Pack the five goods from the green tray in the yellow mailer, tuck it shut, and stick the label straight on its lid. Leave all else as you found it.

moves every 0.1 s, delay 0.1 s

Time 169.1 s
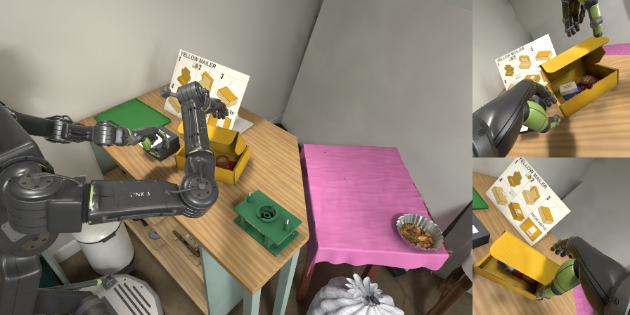C542 R478656471503600507537492592088t515496625i521598625m504598625r488598622l472599605e474636373 L433686467537593509452527417024t515472624i523434626m506434625r490460566l479461560e339672479

R518474499496495501500 L524505493492497507500
R519480498496496501500 L525504494492496507500
R517487497497497501500 L524504494492496506500
R510493498 L521503495493497505500
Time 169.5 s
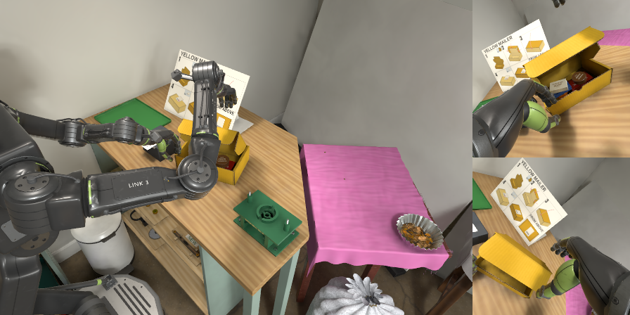C542 R486646471501600501530499595088t515496625i521598625m504598625r488598622l472599605e474628378 L444688463526597499455511412024t515472624i523434626m506434625r490460566l479461560e354671473

L517503496495497505500
L510501498497498503500
L503500499
hold
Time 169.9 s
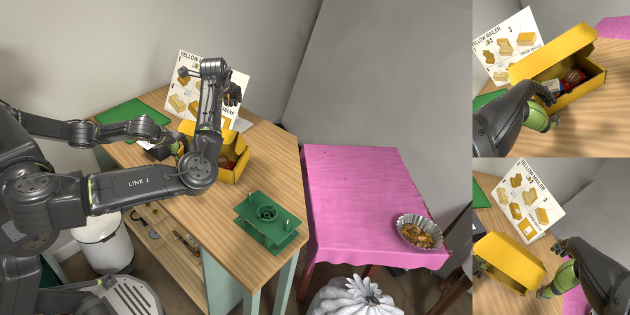C542 R489644470500600500529500596088t515496625i521598625m504598625r488598622l472599605e474626379 L451690461518598491458500409024t515473624i523434626m506434625r490460566l479461560e363669469

L499498500500500500500
hold
hold
hold
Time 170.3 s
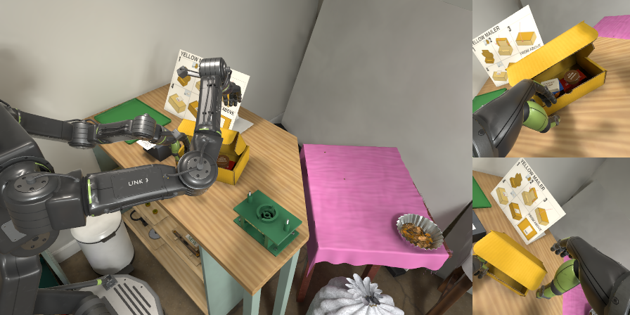C542 R488644470500600500529500596088t515496625i521598625m504598625r488598622l472599605e474626379 L452690462518598491458499409024t515472624i523434626m506434625r490460566l479461560e363668469

hold
L498499501
R497498500 L497499501
L497499501
hold
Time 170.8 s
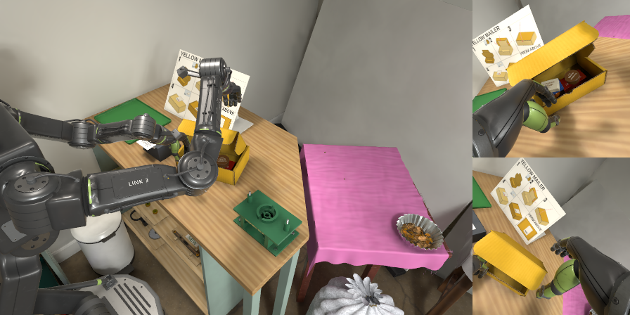C542 R488644470500600500529500596088t515496625i521598625m504598625r488598622l472599605e474626379 L451690462518598491458500409024t515472624i523434626m506434625r490460566l479461560e363669469

hold
L510502495508499499500
L522505491517497498500e523490488
L528506488521496497500e530482487
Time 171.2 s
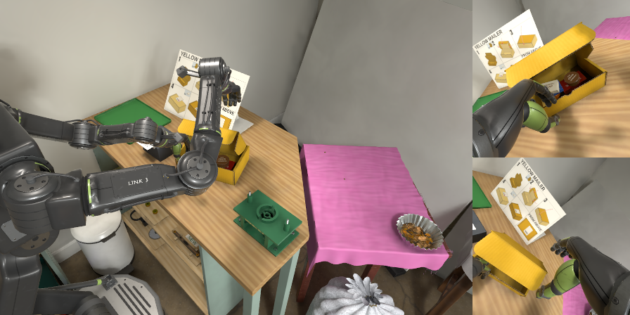C542 R488644471500600500529500596088t515496625i521598625m504598625r488598622l472599605e474626379 L455691461519598499459507409024t515473624i523434626m506434625r490460566l479461560e364668468

L528506489522497497500e532478485
L527506492520497498500e531479481
L524506497516498498500e527481481
L519506505509499498500e519484487
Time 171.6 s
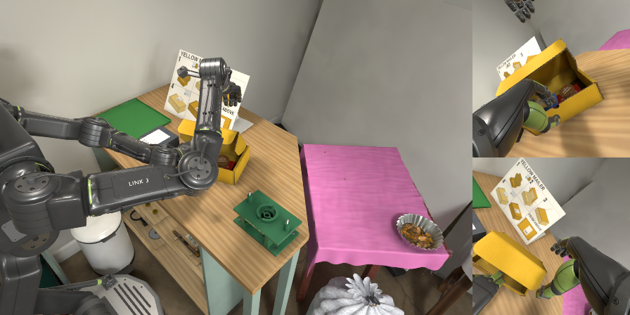C542 R488645470500600500529500596088t515496625i521598625m504598625r488598622l472599605e474626379 L468694458521593531464537414024t515473624i523434626m506434625r490460566l479461560e378660461

L514506510e510490493
L508510508
L503513504500500500500
L500514501
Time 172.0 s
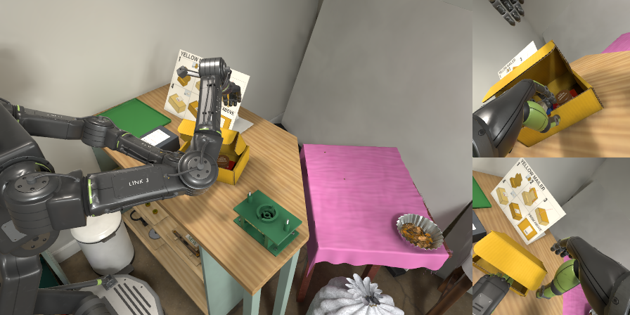C542 R488644471500600500529500596088t515496625i521598625m504598625r488598622l472599605e474626379 L474698462522591536465542416024t515473624i523434626m506434625r490460566l479461560e383656457

L499512500
L498508500
L498503500
hold
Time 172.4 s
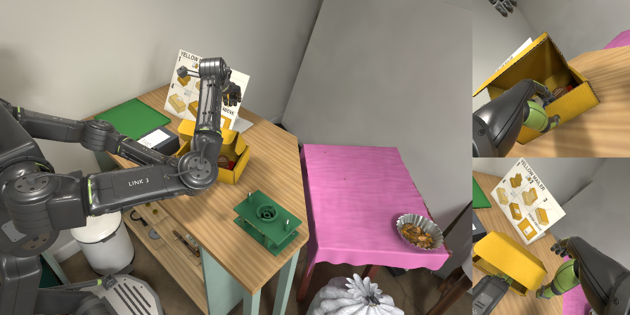C542 R488644470500600500529500596088t515496625i521598625m504598625r488598622l472599605e474626379 L474703462522591536465542416024t515473624i523434626m506434625r490460566l479461560e383657454

hold
hold
Rt500511500i500487500m500488500r500489500l500490504 Lt500494500i500506500m500505500
hold
Rt500510500i500490500m500489500r500490500l500492503 Lt500495500i500507500m500505500
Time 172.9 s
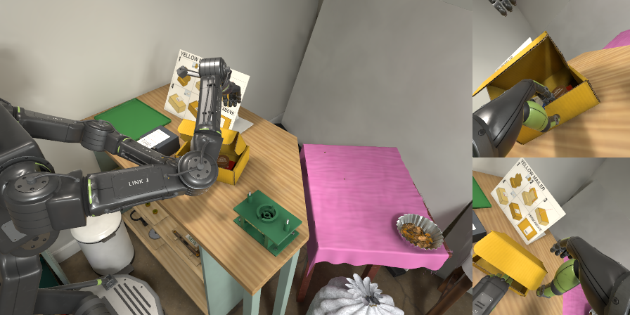C542 R488644471500600500529500596074t515502625i521590625m504592625r488592622l472592608e474626379 L474703462522591536465542416018t515470625i523437626m506436625r490460566l479461560e383658454

Rt500502499l500497500 Lt500495500i500507500m500505500
Rt500503500 Lt500496500i500507500m500505500
Rt500501500i500498500 Lt500495500i500502499m500505500
Rt500508500i500495500m500497500 Lt500495500i500500499m500505500
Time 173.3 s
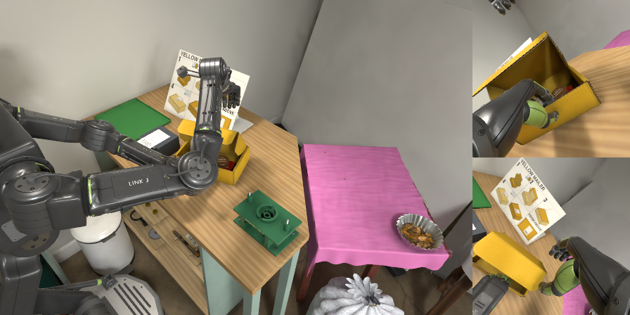C542 R488644471500600500529500596062t515508624i521585625m504585625r488586622l473584611e474626379 L474703462522591536465542416006t515464625i524444626m506443625r490460566l479461560e383658454

Rt500502500i500499500m500499500 Lt499495500m500505500
Rt500499500i500502500m500501500 Lt500499499i500502499m500501499
Rt500497500 Lt501491496i499506498m499505497r500500499l500500499
Rm500501500 Lt502483493i498510497m499509495r500500497l500500497
